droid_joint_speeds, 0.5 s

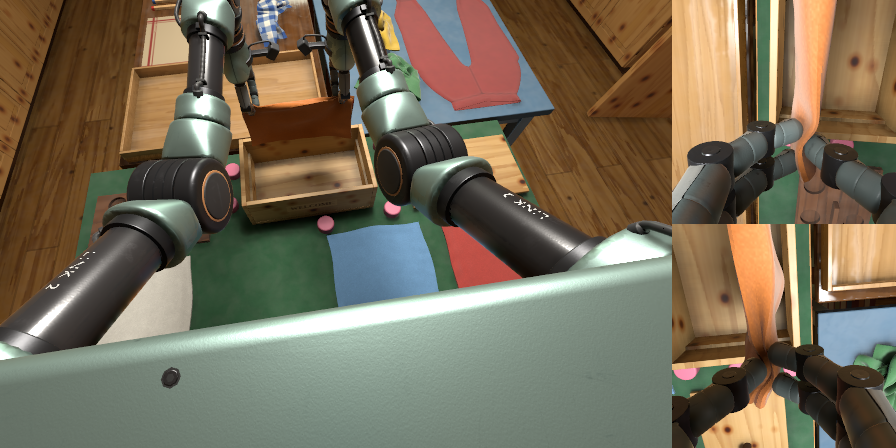R joints 54 -15 55 -10 -105 9, 664 -104 261, 8 0 -100, 100 -1 8, 1, tips 0 -20 144, 12 -2 145, -12 -1 145. L joints 53 -16 55 -10 -104 9, 662 96 259, 8 0 -100, -100 0 -8, 0, tips 0 21 144, 12 4 145, -12 4 145. Torso joints 807. Base. Camera 115 -9 769, 41 -6 -91, -15 -99 0

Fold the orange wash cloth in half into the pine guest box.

[-0.05, 0.03, -0.17, 0.02, 0.26, -0.01, 1.00, 0.000, 0.000, 0.000, 0.000, 0.000, 0.000, 0.000, 0.000, 0.000, -0.03, 0.02, -0.21, 0.02, 0.25, 0.04, 1.00, 0.000, 0.000, 0.000, 0.000, 0.000, 0.000, 0.000, 0.000, 0.000, 0.000, 0.000, 0.000, 0.000]
